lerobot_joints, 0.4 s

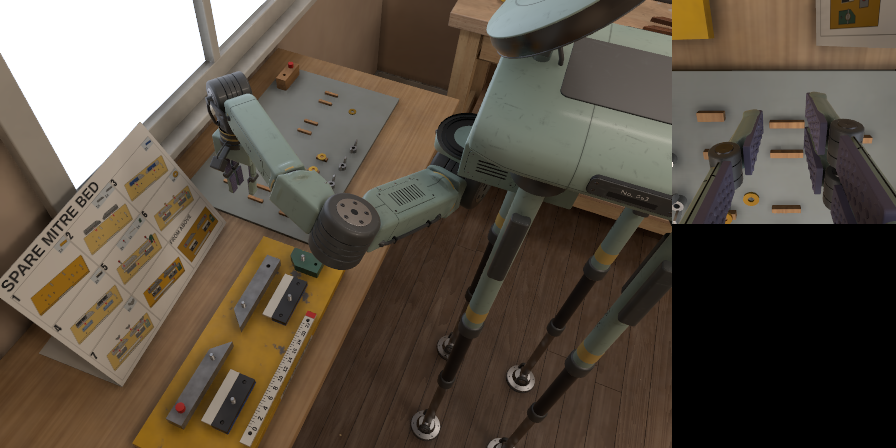R joints -74 109 80 107 70 94 -125, 666 137 108, 1 2 -100, 100 -2 1, 30. Torso joints 597. Base. Camera 160 802 1007, 24 -57 -79, -92 -40 1
{"j1.pos": -73.9, "j2.pos": 108.7, "j3.pos": 79.7, "j4.pos": 107.2, "j5.pos": 70.1, "j6.pos": 94.0, "j7.pos": -124.6, "grip.pos": 25, "t1.pos": 596.9, "forward.pos": 0.0, "left.pos": 0.0, "turn_left.pos": 0.0}

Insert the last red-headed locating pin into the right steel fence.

{"j1.pos": -60.9, "j2.pos": 111.2, "j3.pos": 82.0, "j4.pos": 105.7, "j5.pos": 68.4, "j6.pos": 91.6, "j7.pos": -135.4, "grip.pos": 25, "t1.pos": 596.8, "forward.pos": 0.1, "left.pos": 0.0, "turn_left.pos": 0.0}
